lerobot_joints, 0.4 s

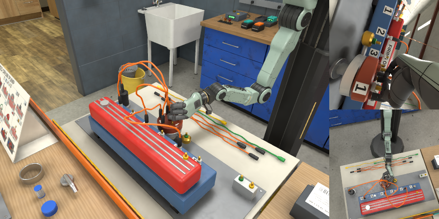R joints -17 11 105 -5 -32 -67, 753 154 950, 89 -37 -27, 42 89 18, 0, tips 18 43 127, 25 70 129, 8 55 75, -14 52 67. Torso joints 569. Base. Camera 982 1008 1618, -20 -78 -59, -97 25 -1
{"j1.pos": -16.6, "j2.pos": 11.2, "j3.pos": 104.6, "j4.pos": -5.1, "j5.pos": -31.9, "j6.pos": -67.3, "grip.pos": 0, "thumb_x.pos": 18.4, "thumb_y.pos": 43.0, "thumb_z.pos": 126.7, "index_x.pos": 24.8, "index_y.pos": 70.3, "index_z.pos": 129.5, "middle_x.pos": 8.3, "middle_y.pos": 54.5, "middle_z.pos": 75.4, "ring_x.pos": -13.7, "ring_y.pos": 51.6, "ring_z.pos": 67.3, "t1.pos": 568.6, "forward.pos": 0.0, "left.pos": 0.0, "turn_left.pos": 0.0}

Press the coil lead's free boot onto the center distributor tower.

{"j1.pos": -13.5, "j2.pos": 11.0, "j3.pos": 103.1, "j4.pos": 10.7, "j5.pos": -31.2, "j6.pos": -82.3, "grip.pos": 0, "thumb_x.pos": 26.9, "thumb_y.pos": 70.8, "thumb_z.pos": 108.8, "index_x.pos": 30.1, "index_y.pos": 43.1, "index_z.pos": 111.2, "middle_x.pos": 8.3, "middle_y.pos": 54.6, "middle_z.pos": 75.3, "ring_x.pos": -13.7, "ring_y.pos": 51.6, "ring_z.pos": 67.2, "t1.pos": 568.0, "forward.pos": 0.0, "left.pos": 0.0, "turn_left.pos": 0.0}
